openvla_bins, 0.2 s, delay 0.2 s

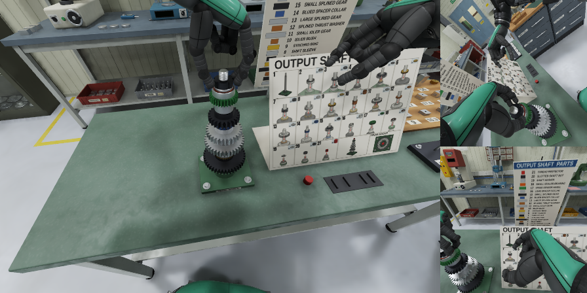R 203 -134 285, -59 48 65, 10 -75 65, 32, tips 16 15 125, 15 79 126, 6 44 74, -10 40 66, -21 39 60. L 4 -119 288, 2 67 75, -98 16 -12, 32, tips 23 -24 124, 24 -71 125, 6 -71 125, -9 -40 63, -21 -40 57. Base. Camera 430, -3 -66 -75

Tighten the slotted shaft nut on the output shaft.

128 128 128 128 128 128 84 128 128 128 128 128 128 128 128 128 128 128 128 128 128 128 128 128 128 126 69 62 77 126 125 129 128 132 128 128 131 128 127 128 129 128 129 129 128 128 128
